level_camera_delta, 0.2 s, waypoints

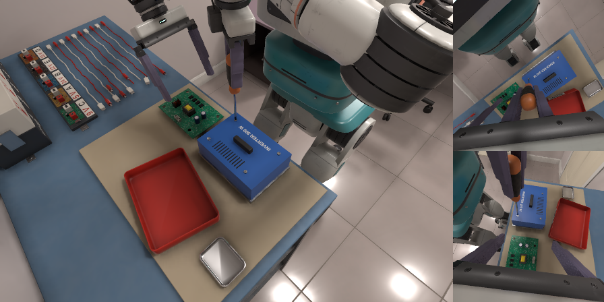R -120 442 526, 34 87 -36, -74 1 -67, 128. L -1 387 474, 0 100 1, 23 1 -97, 29. Base. Camera 614, -4 82 57, 100 5 0

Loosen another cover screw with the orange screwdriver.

R500500500 L500504500500445500471 B500500500
